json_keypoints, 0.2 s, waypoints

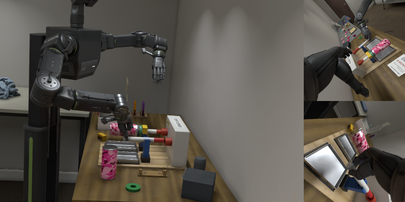R 396 -179 113, 33 14 -93, -41 91 0, 14, tips 12 27 104, 15 53 105, 6 53 106, -8 36 47, -18 35 43. L 422 140 330, -4 0 -100, -34 94 1, 81, tips 12 21 98, 18 -99 98, 3 -100 100, -11 -100 96, -23 -96 80. Base. Camera 844 -1643 624, -23 95 -22, 96 25 9
{"right": {"points": [357.0, -196.3, 224.7, 403.4, -194.7, 112.8, 389.5, -163.7, 112.6], "thumb": [11.9, 26.6, 104.1], "index": [14.5, 53.5, 105.0], "middle": [5.6, 52.8, 105.5], "ring": [-8.1, 36.1, 47.1], "little": [-18.3, 34.7, 43.2]}, "left": {"points": [426.8, 140.6, 450.2, 405.1, 187.4, 330.7, 439.3, 92.8, 329.8], "thumb": [12.3, 21.1, 98.1], "index": [17.6, -99.3, 98.1], "middle": [2.9, -100.0, 99.8], "ring": [-10.7, -100.3, 96.2], "little": [-23.3, -96.1, 79.6]}, "base": [0.0, 0.0, 0.000]}

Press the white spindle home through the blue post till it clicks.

{"right": {"points": [357.8, -195.4, 222.4, 401.4, -187.5, 110.4, 393.1, -169.1, 110.3], "thumb": [16.3, 66.0, 80.7], "index": [15.9, 30.4, 94.0], "middle": [4.1, 32.5, 93.9], "ring": [-8.2, 35.9, 46.8], "little": [-18.0, 34.7, 43.3]}, "left": {"points": [427.0, 140.6, 450.1, 405.2, 187.5, 330.7, 439.5, 92.9, 329.8], "thumb": [12.2, 21.2, 98.1], "index": [17.6, -99.5, 97.8], "middle": [2.9, -99.6, 99.6], "ring": [-10.7, -100.4, 96.3], "little": [-24.1, -96.6, 79.1]}, "base": [-0.1, 0.0, 0.000]}
